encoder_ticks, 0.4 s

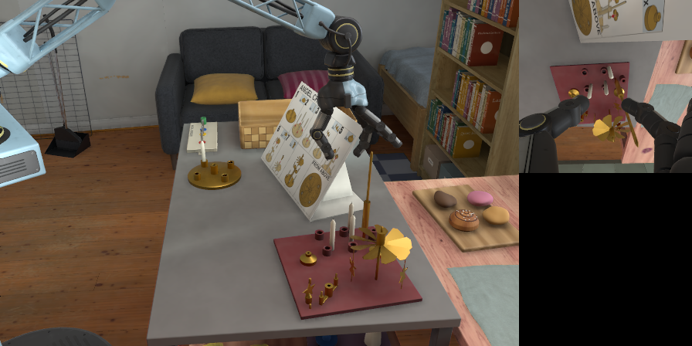R joints 34 53 5 64 -14 61 8, 783 -486 248, -2 -14 -99, 84 -54 6, 47, tips 0 -36 176, 30 123 159, 0 34 178, -30 125 157. Torso joints 587. Camera -62 -1254 798, 53 70 -48, 79 -61 -2
2436,2653,2107,2775,1894,2737,2141,47,0,-36,176,30,123,159,0,34,178,-30,125,157,587

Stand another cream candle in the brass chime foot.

2458,2723,2127,2759,1851,2655,1989,47,0,-36,175,30,125,156,0,34,178,-30,125,157,587
